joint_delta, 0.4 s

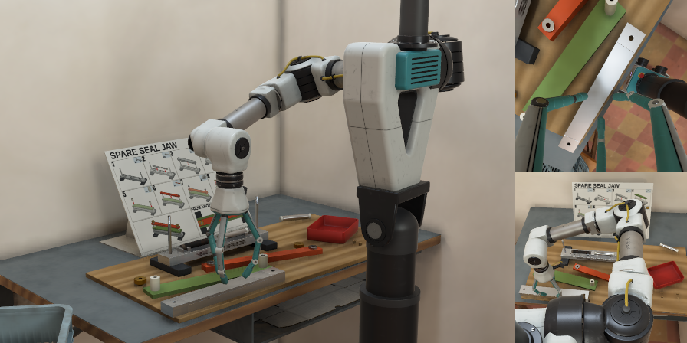R joints 83 13 -108 101 -102 72 99, 363 75 67, 0 0 -100, -99 15 0, 56, tips 0 -37 199, 28 17 200, -28 17 200. Torso joints 466. Base. Camera -739 1330 674, 62 -76 -22, -77 -63 0

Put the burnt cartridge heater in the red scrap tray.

R530563522458550512381481t500511500i491495499m508495499 B500500500
